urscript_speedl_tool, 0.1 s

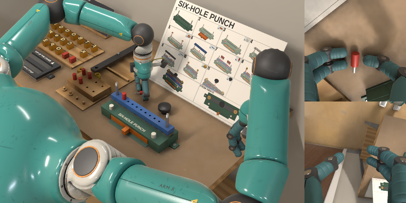R 230 696 665, 0 100 0, -86 0 51, 40, tips 0 -29 146, 12 28 146, -12 28 146. L -26 910 1144, 0 100 0, 20 0 -98, 24, tips 0 21 129, 12 -20 130, -12 -20 130. Base. Camera 909, 0 64 77, 100 -1 0

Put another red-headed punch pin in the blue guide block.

speedl(in_tool([0.000, 0.000, 0.000, 0.00, 0.00, 0.00]), a=5) # right
rq_move(173) # right
set_thumb([0.000, 0.000, 0.000]) # right
set_index([0.000, 0.000, 0.000]) # right
set_middle([0.000, 0.000, 0.000]) # right
speedl(in_tool([0.000, 0.000, 0.000, 0.00, 0.00, 0.00]), a=5) # left
rq_move(218) # left
set_thumb([0.000, -0.053, 0.004]) # left
set_index([0.000, 0.052, -0.001]) # left
set_middle([0.000, 0.052, -0.001]) # left
set_base([0.000, 0.000, 0.00])
